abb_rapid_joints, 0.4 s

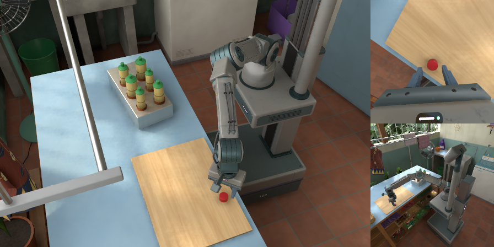R joints -35 60 45 59 -39 75 25, 436 545 852, -2 0 -100, 75 -66 -1, 49. Torso joints 426. Base. Camera 754 1121 1896, -20 -64 -74, -96 29 0
MoveAbsJ [-35.1,60.3,45.5,59.2,-38.9,74.9,25.4], vmax, fine, tool0;
g_MoveTo 49.4;
Set_torso [426.0];
Set_base [0.0,0.0,0.0];

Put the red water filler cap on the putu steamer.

MoveAbsJ [-35.0,60.3,45.4,59.6,-39.0,74.1,25.6], vmax, fine, tool0;
